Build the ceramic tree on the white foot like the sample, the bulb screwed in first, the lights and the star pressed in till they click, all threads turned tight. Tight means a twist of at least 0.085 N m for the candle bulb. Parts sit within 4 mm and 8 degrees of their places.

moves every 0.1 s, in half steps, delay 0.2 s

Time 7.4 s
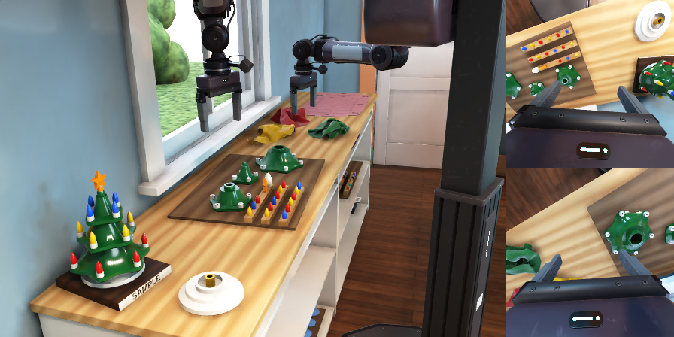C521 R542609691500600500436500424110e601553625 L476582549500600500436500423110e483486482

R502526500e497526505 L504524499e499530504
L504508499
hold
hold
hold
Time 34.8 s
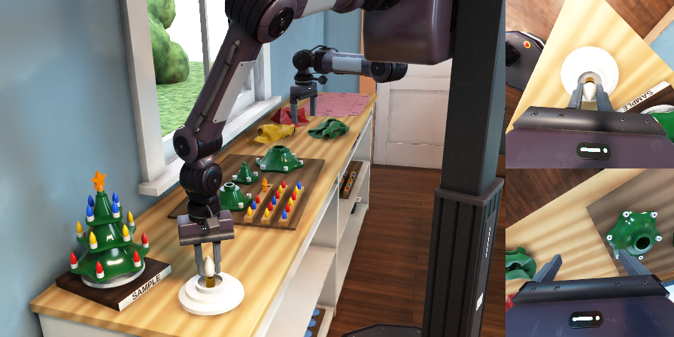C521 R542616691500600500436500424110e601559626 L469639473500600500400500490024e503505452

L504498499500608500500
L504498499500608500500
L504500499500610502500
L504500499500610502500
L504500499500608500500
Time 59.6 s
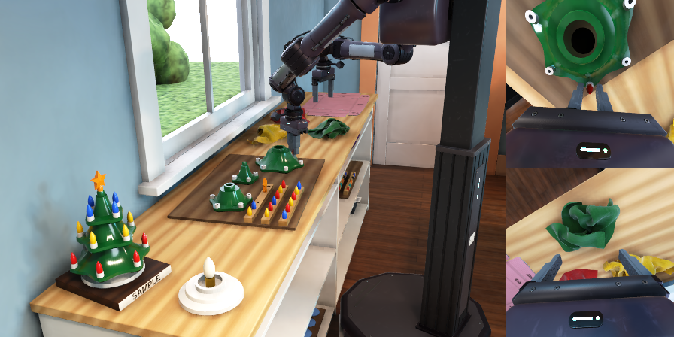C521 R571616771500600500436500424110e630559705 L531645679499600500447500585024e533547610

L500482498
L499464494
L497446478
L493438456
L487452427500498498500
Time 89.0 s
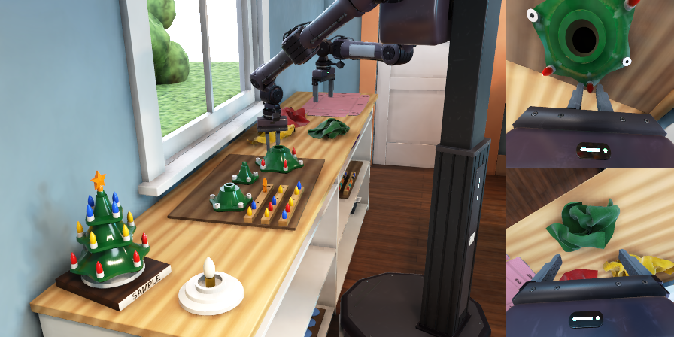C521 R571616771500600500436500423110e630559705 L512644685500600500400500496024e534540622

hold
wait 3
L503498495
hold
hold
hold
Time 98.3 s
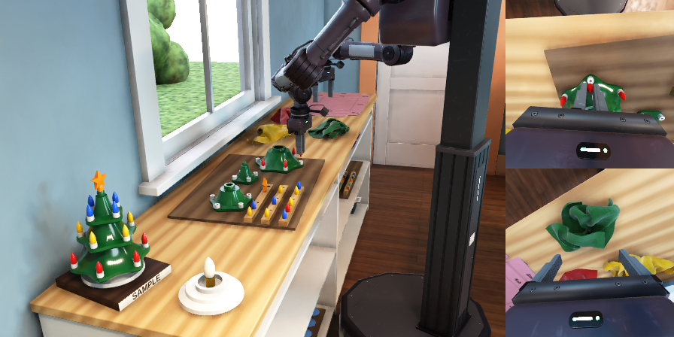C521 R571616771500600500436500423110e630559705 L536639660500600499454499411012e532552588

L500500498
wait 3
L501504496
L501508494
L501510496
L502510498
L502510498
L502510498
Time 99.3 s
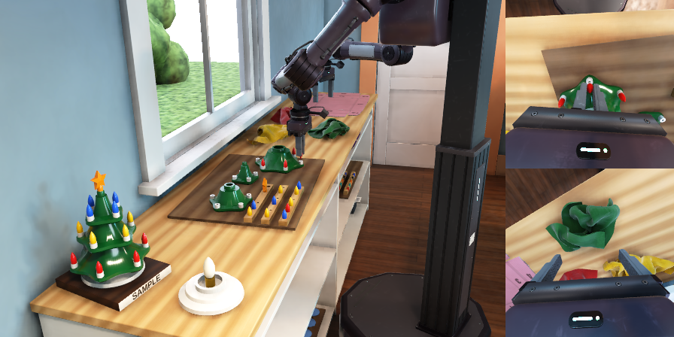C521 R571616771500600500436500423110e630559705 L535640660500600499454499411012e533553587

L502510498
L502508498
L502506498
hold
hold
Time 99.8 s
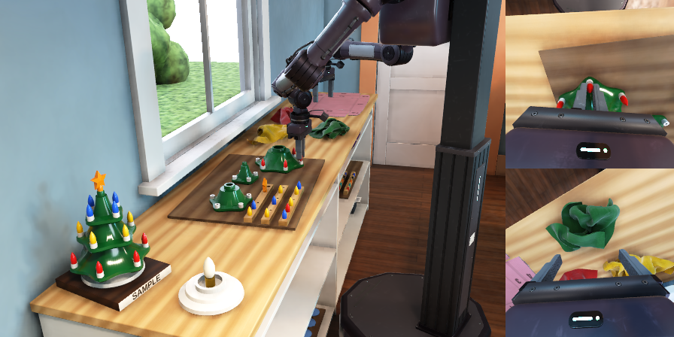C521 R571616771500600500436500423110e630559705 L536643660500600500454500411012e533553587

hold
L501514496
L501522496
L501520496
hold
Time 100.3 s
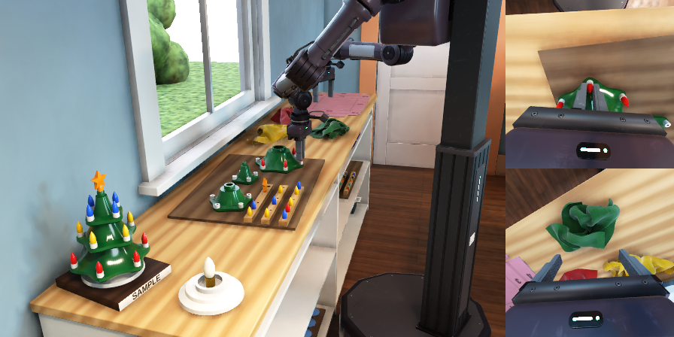C521 R571616771500600500436500423110e630559705 L536644660500600500454500411012e533553587

L502506498e497496505
L502500498500500500512
L502496498
L502494498
hold
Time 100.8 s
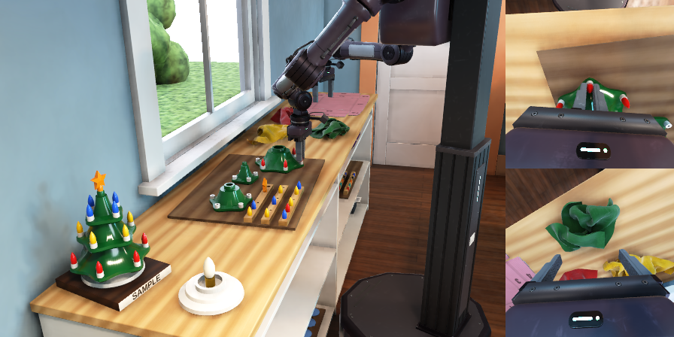C521 R571616771500600500436500423110e630559705 L536645660500600499454500411012e533553588

L502494498
hold
hold
hold
hold
hold
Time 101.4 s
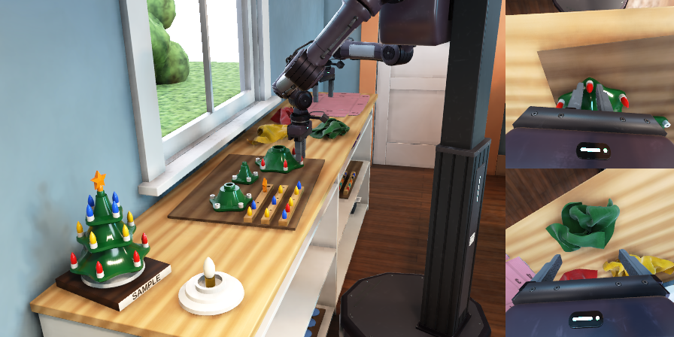C521 R571616771500600500436500423110e630559705 L536644660500600500454500411024e533553587

L502482498
L501464494
L494458471
L489462443
L485474417
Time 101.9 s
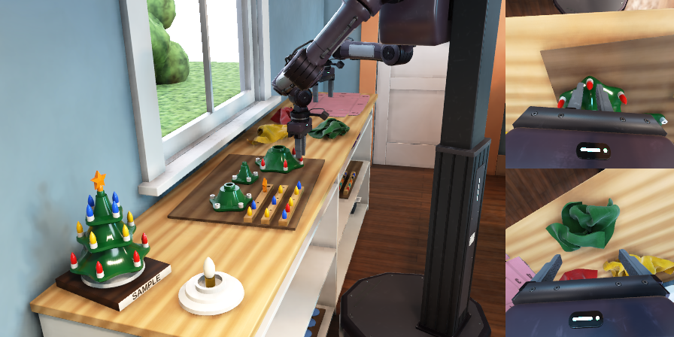C521 R571616771500600500436500423110e630559705 L536640660500600500454500411024e532552587

L483486401
L482492395
L482496397
L482498397
L482498397
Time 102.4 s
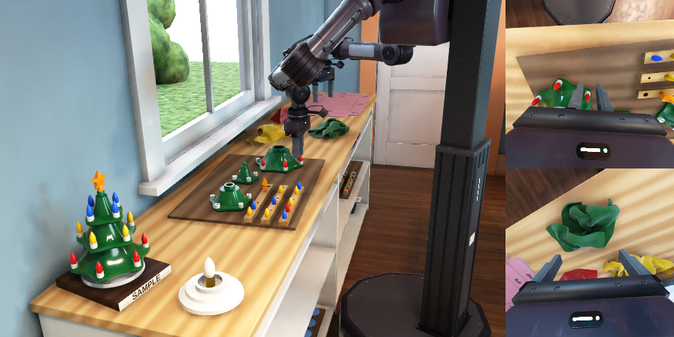C521 R571616771500600500436500423110e630559705 L531634634500600500454500411024e530543560

L482500397
L482500395
L482500395
L482500397
L484502397
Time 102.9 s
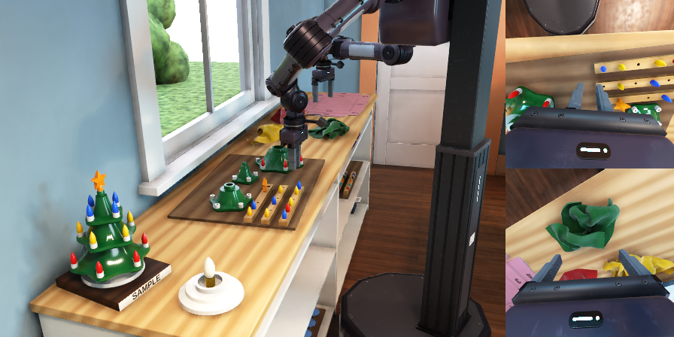C521 R571616771500600500436500423110e630559705 L526634608500600500454500411024e531528542

L484504397
L483504401
L484504407
L487508417
L487510429
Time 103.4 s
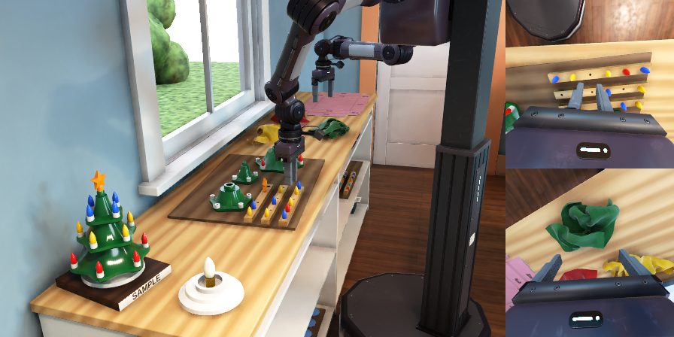C521 R571616771500600500436500423110e630559705 L521635580500600500454500411024e532508532

L492512447
L496514462
L499514478500500500500
L503512493
hold
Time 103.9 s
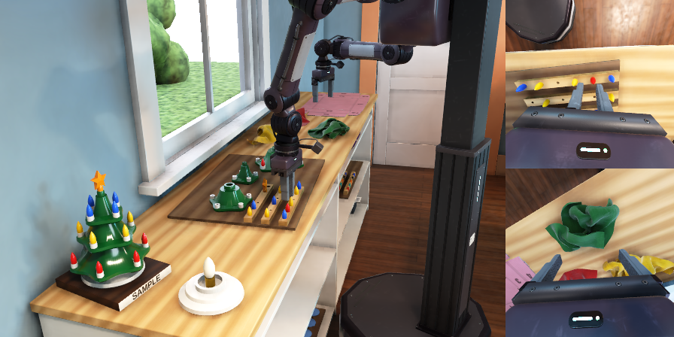C521 R571616771500600500436500423110e630559705 L517638562500600500454500411024e533502530

hold
L502498500
hold
L502500500
L502504500
L502512500
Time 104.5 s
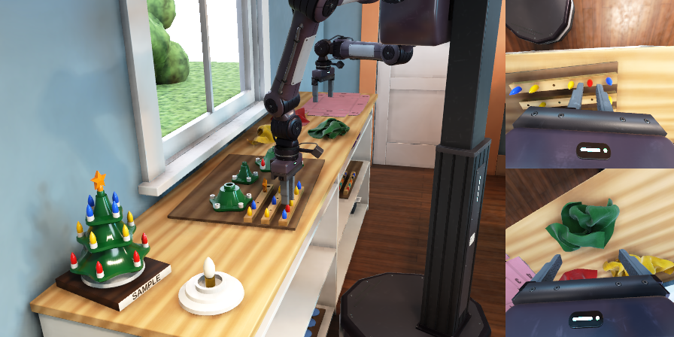C521 R571616771500600500436500423110e630559705 L517640561500600500454500411024e533503530

L500522500
L500528502500500500476
L502524502
L502514500
L502506500
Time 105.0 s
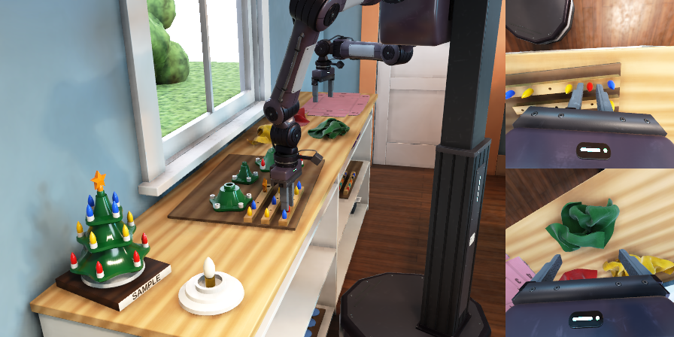C521 R571616771500600500436500423110e630559705 L517646562501600500454500411024e533508531

hold
hold
hold
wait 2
L504482499
L503466506
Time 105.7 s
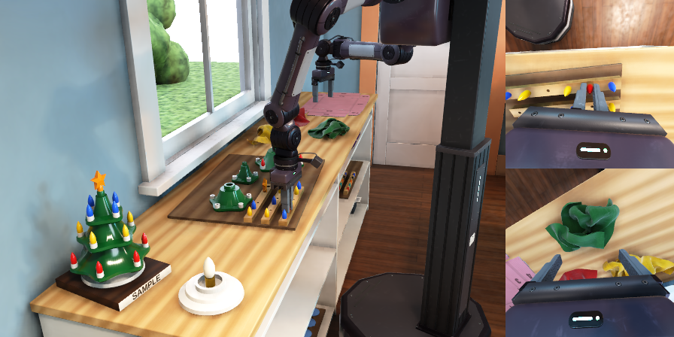C521 R571616771500600500436500423110e630559705 L517647561500600500454500411012e534510531

L497458531
L491456562
L488464583
L486476597
L483482602e488558528
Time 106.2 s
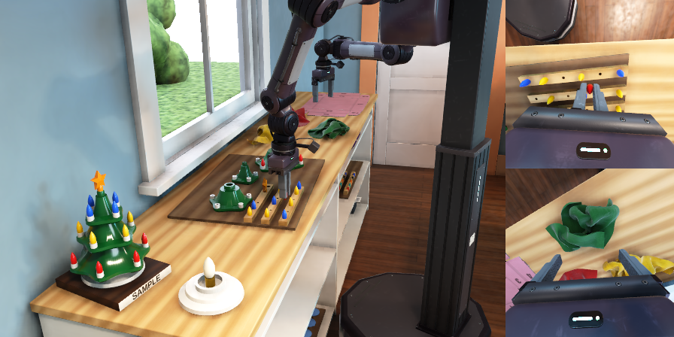C521 R571616771500600500436500423110e630559705 L515638571500600500454500411012e533506531

L483486602
L483488604
L485490603
L485492603
L485492601
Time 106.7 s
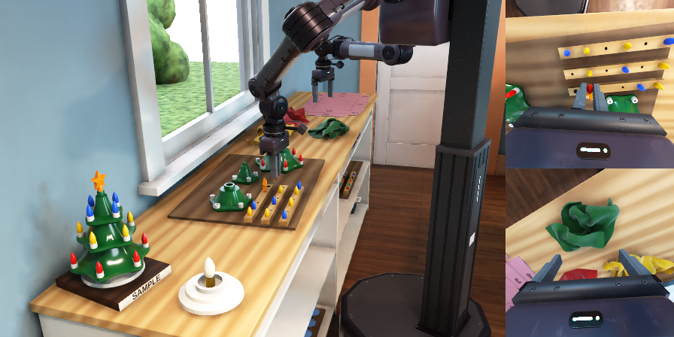C521 R571616771500600500436500423110e630559705 L510634602500600500454500411012e529524541

L485492601
L485494603
L485496603
L483496602
L483496602
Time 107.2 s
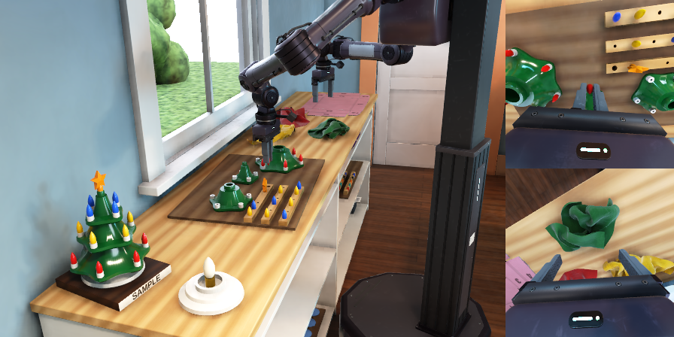C521 R571616771500600500436500423110e630559705 L505633631501600500454500411012e525539564

L485496601
L487498599
L486500593
L486502583
L490506568
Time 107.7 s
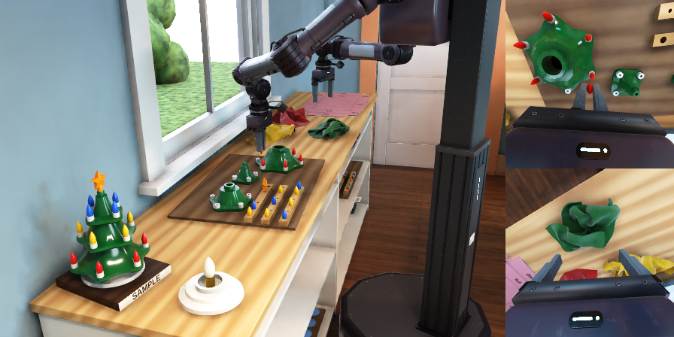C521 R571616771500600500436500423110e630559705 L500633659501600500454500411012e524543592

L493512548
L497518531
L498516514
L500512502
L501506496
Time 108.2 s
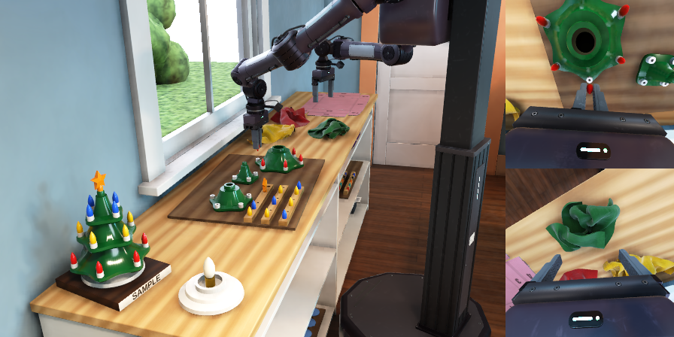C521 R571616771500600500436500423110e630559705 L497637672500600500454500411012e526541607

hold
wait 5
L504498497
hold
hold
hold
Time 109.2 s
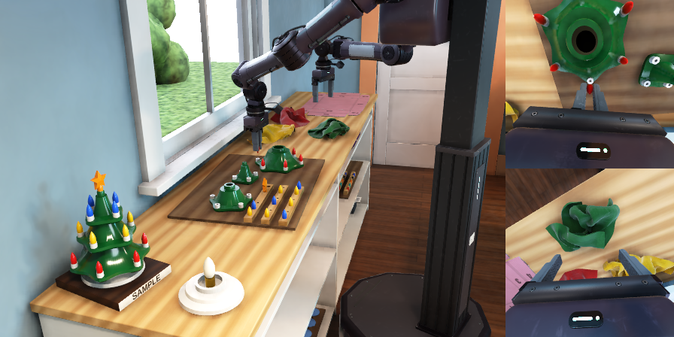C521 R571616771500600500436500423110e630559705 L497638671500600500454500411012e527542607

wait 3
L501504496
L499512496
L500516498
L502516498
L502512498
L502510498
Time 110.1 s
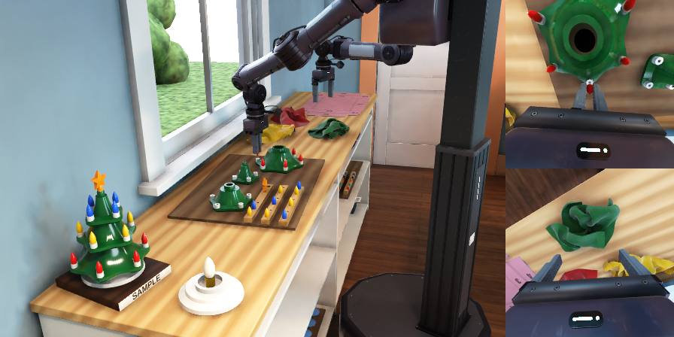C521 R571616771500600500436500423110e630559705 L497641671500600500454500411012e527542608

L502508498
L504508497
hold
hold
hold
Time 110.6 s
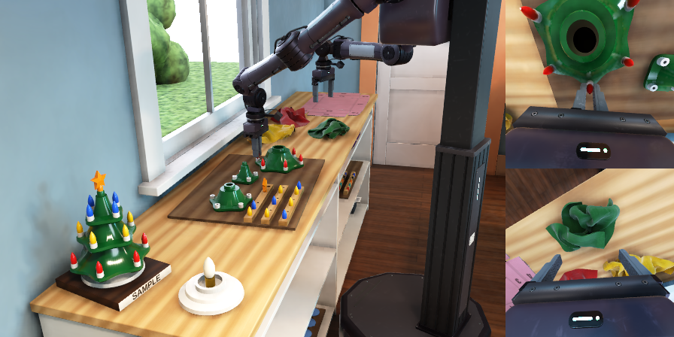C521 R571616771500600500436500423110e630559705 L497644671500600500454500411012e529543610

L502512498
L502522498
L502518498
hold
L501504496
L501498496502500502512
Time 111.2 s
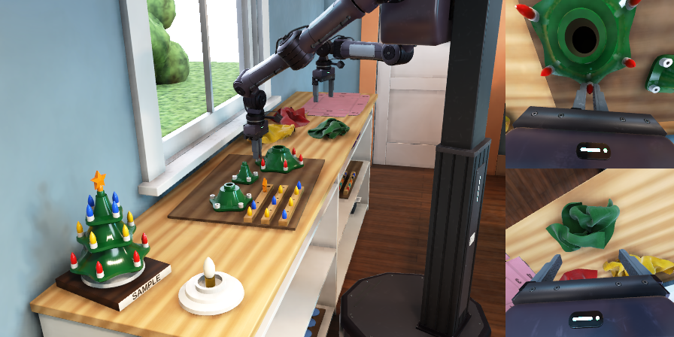C521 R571616771500600500436500423110e630559705 L497645671500600500454500411012e530542612

L502494498
L502492498
hold
L504494497500500500500
hold
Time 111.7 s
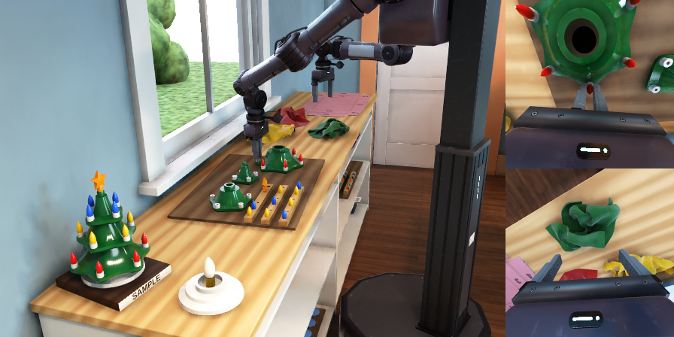C521 R571616771500600500436500424110e630559705 L497645671500600500454500411017e529543610

hold
hold
hold
hold
L501482496
L503464495500500500540e487488492
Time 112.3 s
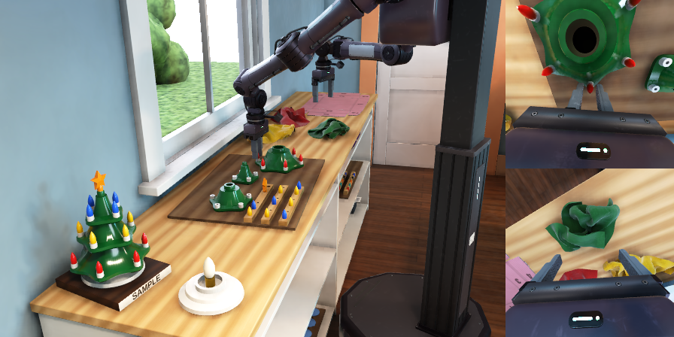C521 R571616771500600500436500423110e630559705 L497645671500600500454500411024e529543610

L513448494500500500540e481488481
L527438490500498500540
L548440483500498500540
L563450478500500500540
L564462480500500498536
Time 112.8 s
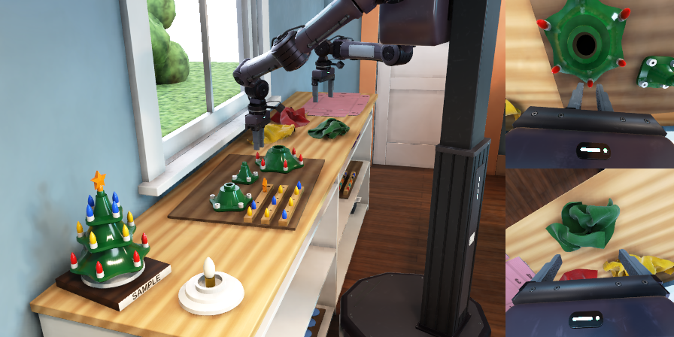C521 R571616771500600500436500423110e630559705 L500634671500600500454500411024e525542603

L556474483e491492483
L542494485e487484494
L531510489e492488499
L517514495e499496504
L506510497500502500500
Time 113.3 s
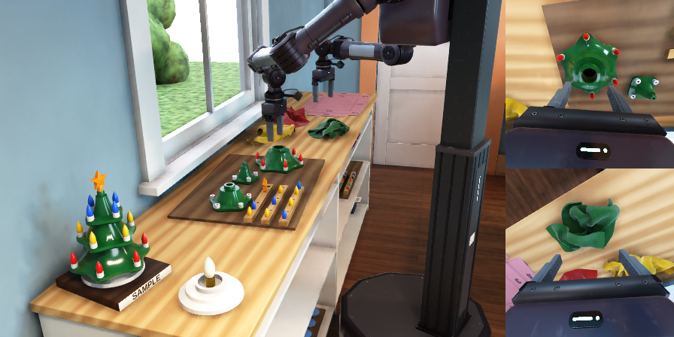C521 R571616771500600500436500423110e630559705 L515626666500600500454500411069e523542594

L502506498
hold
hold
L502508498
L502518498
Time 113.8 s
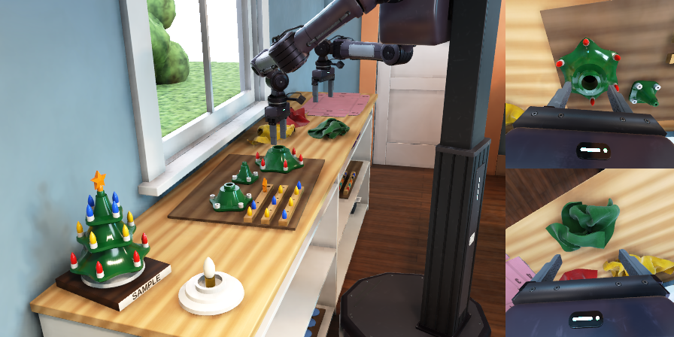C521 R571616771500600500436500423110e630559705 L517628665500600500454500411069e523541593

L502526498
L502530500500500500460
L502524498500500500460
L502514498500500500460
hold
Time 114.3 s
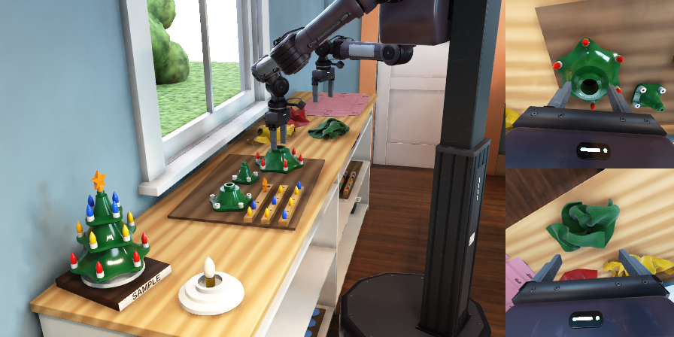C521 R571616771500600500436500423110e630559705 L517634665500600500454500411069e524543594

L502500498500500500460
L502498498500500502460
L502498498500500502490
L502498498500500500490
L502498498500500500490
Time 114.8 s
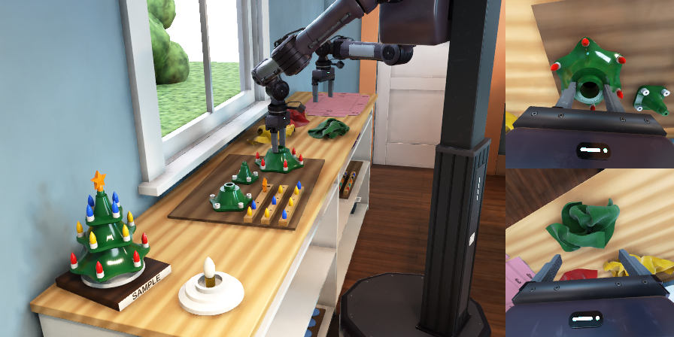C521 R571616771500600500436500423110e630559705 L517636665500600500454500411052e525543595

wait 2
L502486498
L501472496
L496448486
L491430469e473468470
L487424441e460448449
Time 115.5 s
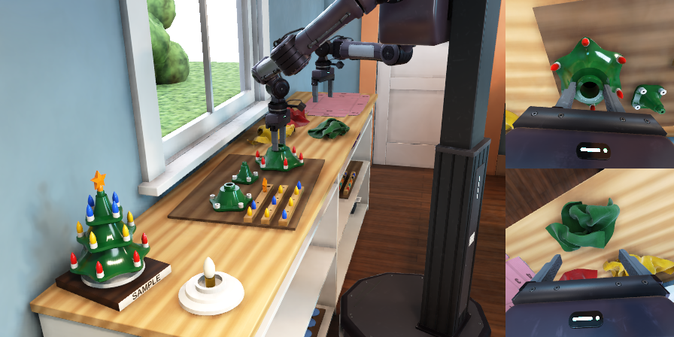C521 R571616771500600500436500423110e630559705 L517633665500600500454500411051e525543594

L483434418e459434431
L479450402e472438419
L478462398e487450413
L478470396e501460413
L478472396e509460414
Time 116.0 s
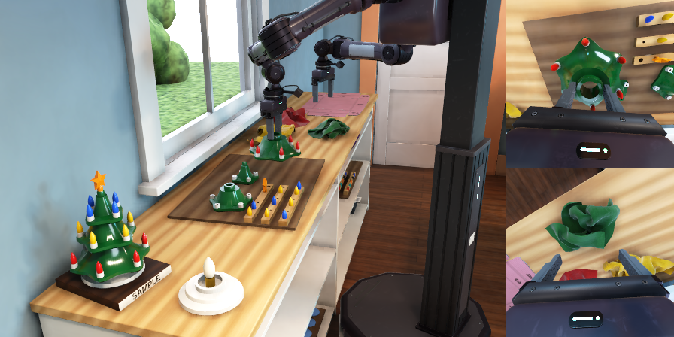C521 R571616771500600500436500423110e630559705 L512618645500600500454500411051e516530576

L478476398e514456419
L478478398500498500500e519454426
L480480396e525452427
L480482396e529452435
L480484396
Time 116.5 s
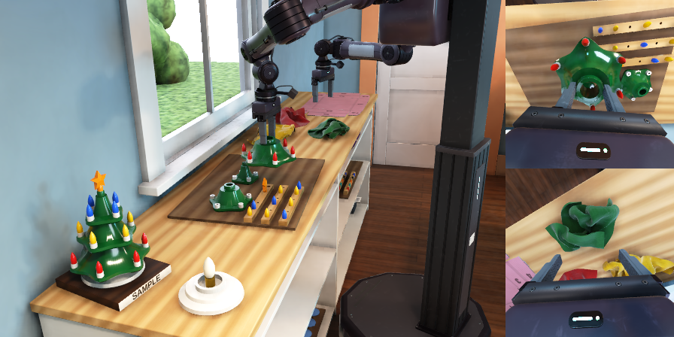C521 R571616771500600500436500423110e630559705 L505612616501600500454501411051e520517551

L478486396
L478486396
L478486396
L478488396
L480488396
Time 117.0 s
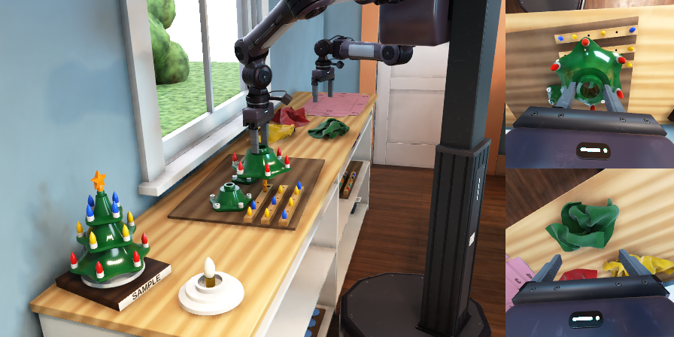C521 R571616771500600500436500423110e630559705 L499610587501600501454501411051e529502533

L480488396
L478488396496498503500
L480488396
L480488396
L480488396
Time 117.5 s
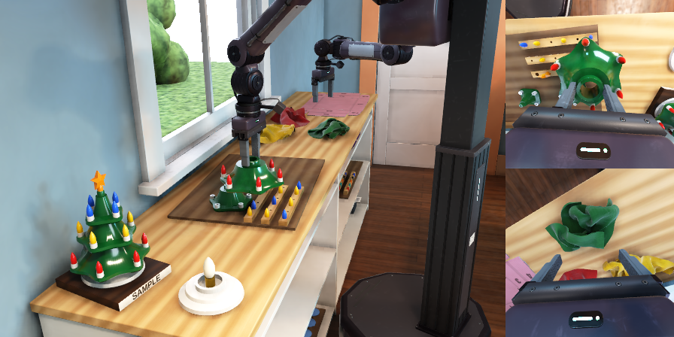C521 R571616771500600500436500423110e630559705 L492609558500600500455500411051e537489526

L478488396
L480490396
L480490396
L481490400
L482490406
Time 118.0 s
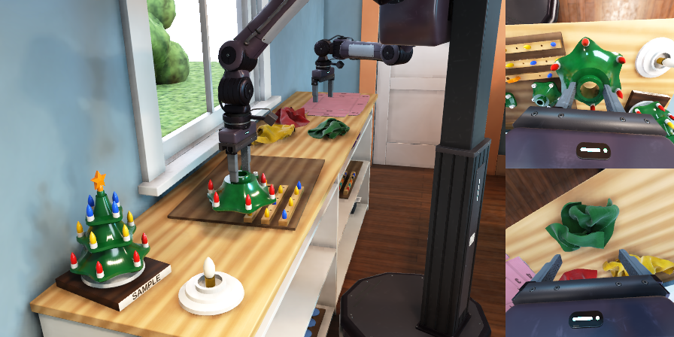C521 R571616771500600500436500423110e630559705 L486608529500600500455500411051e540485525

L485492415
L487492427
L489494441
L495496454
L498496472
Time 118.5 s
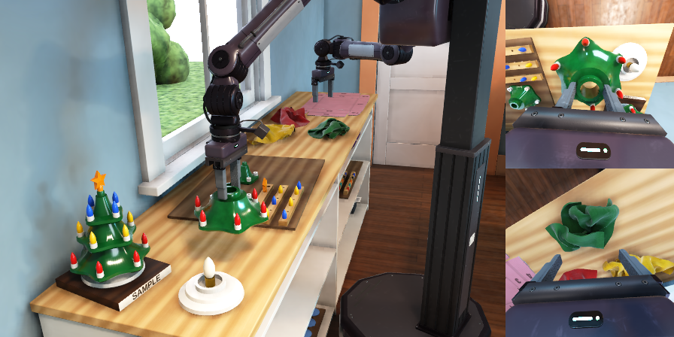C521 R571616771500600500436500423110e630559705 L480608505500600500455500411051e537489526

L500494484
hold
L506492499500500500500
hold
hold
hold
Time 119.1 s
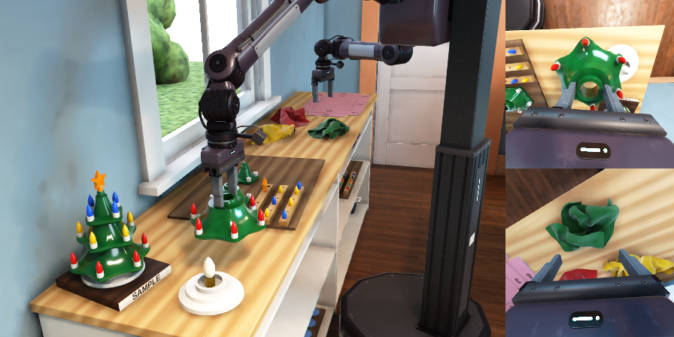C521 R571616771500600500436500423110e630559705 L479610499500600500455500411051e536493528

hold
L505490503
hold
L505490503
hold
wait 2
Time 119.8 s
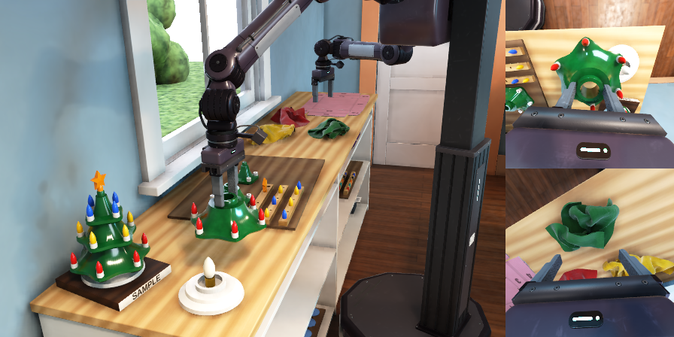C521 R571616771500600500436500423110e630559705 L479609499500600500455500411051e536492528

B499503500
B495513500
B490526500
L501498492502500500500 B486537500
L500500488 B484541500
B485541501
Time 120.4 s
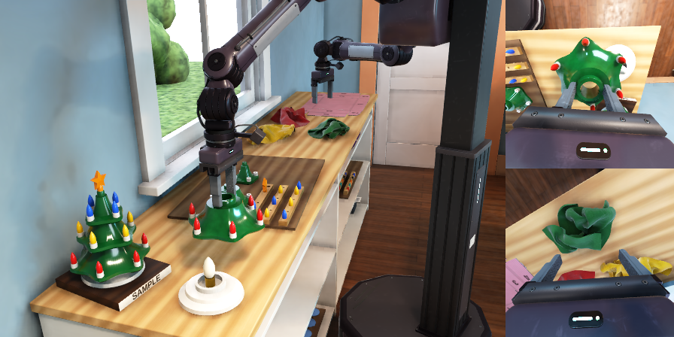C521 R569616767500600499436500424110e628559699 L478608495500600499455499411051e534493522

B487535501
B491523500
B496509499
hold
hold
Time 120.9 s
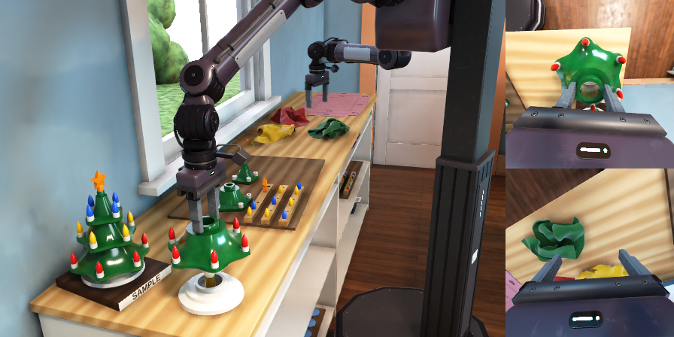C521 R561615743501600501436501423110e621559680 L470611472501600501455501411051e527492502

hold
hold
hold
hold
hold
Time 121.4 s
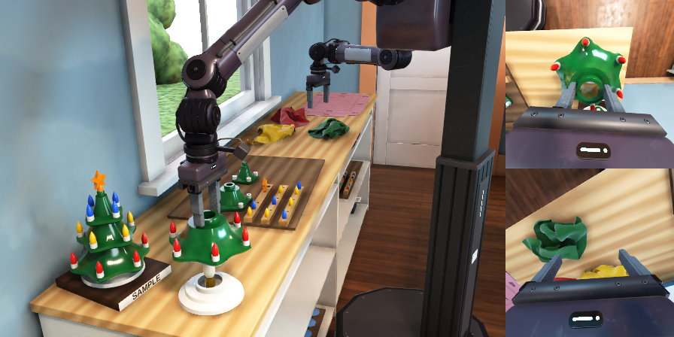C521 R562616746500600500436500424110e621559680 L470609475500600500455500411051e527493502

hold
hold
hold
hold
hold
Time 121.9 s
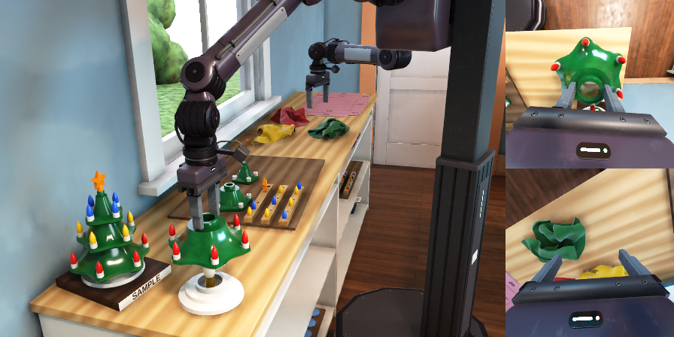C521 R562616745500600500436500423110e621559680 L470609474500600500455500411051e527492502

hold
hold
hold
hold
hold
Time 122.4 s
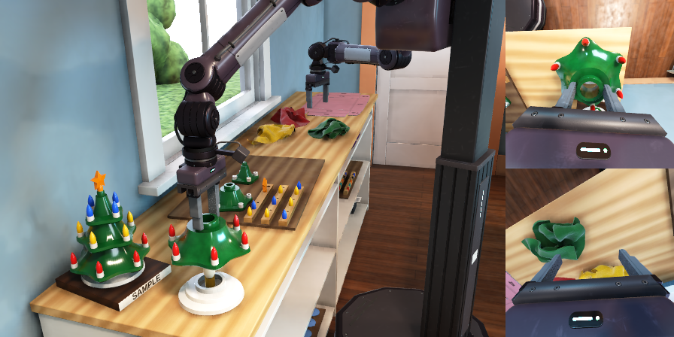C521 R562616745500600500436500423110e621559680 L470610473500600500455500411051e527493502

hold
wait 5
L506490499
hold
hold
hold
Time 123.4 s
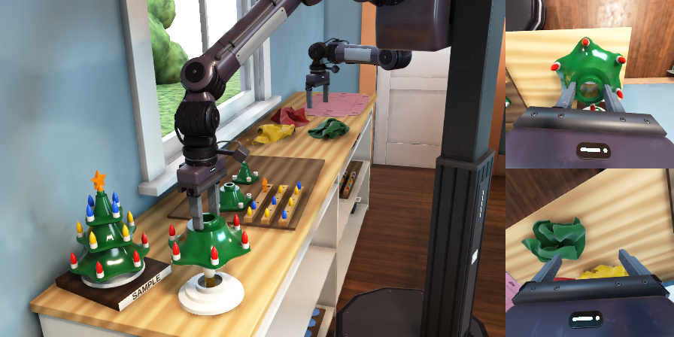C521 R562616745500600500436500423110e621559680 L470609473500600500455500411051e527492502

L502500502
L500510502
L500510502
L502504500
L506498499
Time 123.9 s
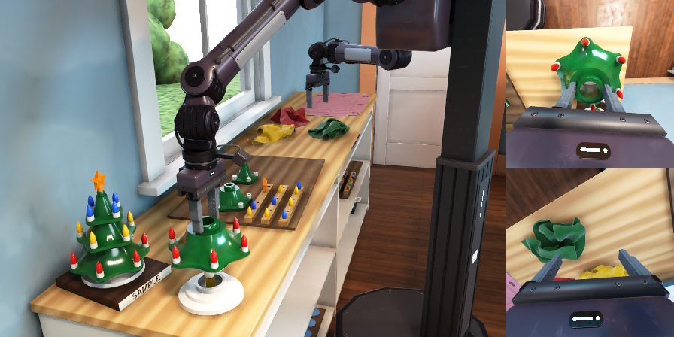C521 R562616745500600500436500423110e621559680 L470612474500600500455500411051e526494502

hold
hold
L504490501
hold
hold
hold
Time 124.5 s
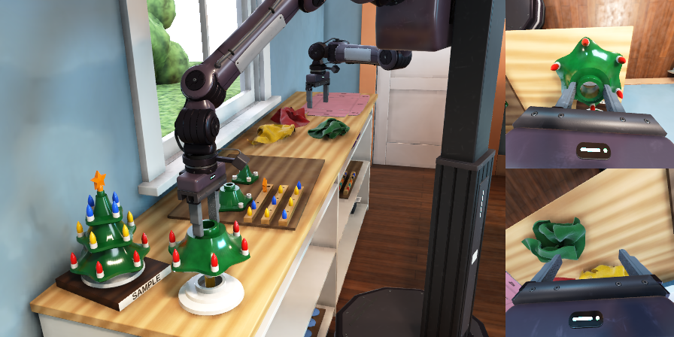C521 R562616745500600500436500423110e621559680 L470613473500600500455500411051e525496503

hold
L504500499
L504512499
L504530499
L504540499498502500500
L504540499
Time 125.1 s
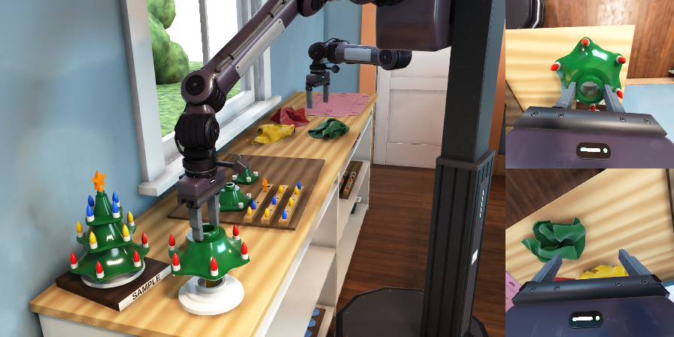C521 R562616745500600500436500423110e621559680 L470616473500600500455501411051e525498503

L504530499
L506516501
L506504501
L504496501
hold
